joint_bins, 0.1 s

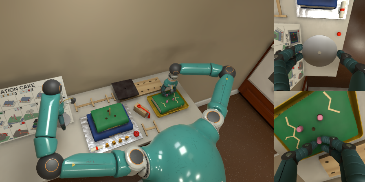R joints 119 86 -86 119 101 -82 -4, 456 -257 74, 0 -1 -100, 46 89 -1, 7, tips 0 -13 144, 12 12 146, -12 11 146. L joints 126 104 -75 98 -71 109 -160, 441 437 237, 0 1 -100, -100 9 0, 78, tips 0 50 146, 12 -46 147, -12 -46 147. Torso joints 367. Base. Camera -171 463 1133, 52 -39 -76, -48 -87 11

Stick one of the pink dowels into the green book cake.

131 129 130 127 131 124 127 11 128 128 128 128 127 128 128 128 128 128 128 128 128 128 128 128 127 128 128 128 128 128 128 128 128 128 128 128 128 128
